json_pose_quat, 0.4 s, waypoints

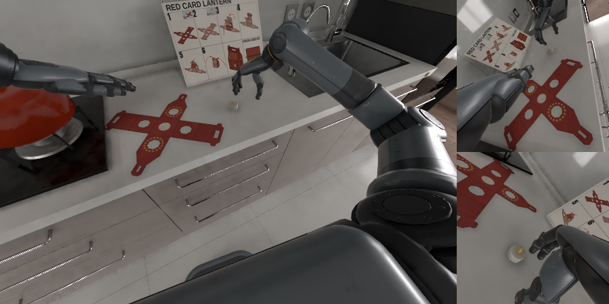R 624 -264 933, 1 -1 -100, 70 71 0, 66, tips 17 6 123, 27 88 125, 6 88 125, -16 89 121. L 486 162 1046, 0 -1 -100, -68 73 0, 28, tips 58 -103 74, 33 -143 96, 6 -153 101, -22 -142 100. Base. Camera 121 -23 1294, 58 -19 -79, -31 -95 0
{"right": {"position": [0.624, -0.264, 0.933], "rotation": [0.005, 0.380, 0.925, -0.001], "gripper": 0.066, "thumb": [0.017, 0.006, 0.123], "index": [0.027, 0.088, 0.125], "middle": [0.006, 0.088, 0.125], "ring": [-0.016, 0.089, 0.121]}, "left": {"position": [0.486, 0.162, 1.046], "rotation": [0.002, 0.366, -0.931, 0.002], "gripper": 0.028, "thumb": [0.058, -0.103, 0.074], "index": [0.033, -0.143, 0.096], "middle": [0.006, -0.153, 0.101], "ring": [-0.022, -0.142, 0.100]}, "base": [0.000, 0.000, 0.000]}

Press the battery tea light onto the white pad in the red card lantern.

{"right": {"position": [0.627, -0.255, 0.934], "middle": [0.006, 0.089, 0.125], "ring": [-0.017, 0.089, 0.121]}, "left": {"rotation": [0.003, 0.367, -0.930, 0.001], "index": [0.033, -0.142, 0.096], "ring": [-0.022, -0.145, 0.096]}}
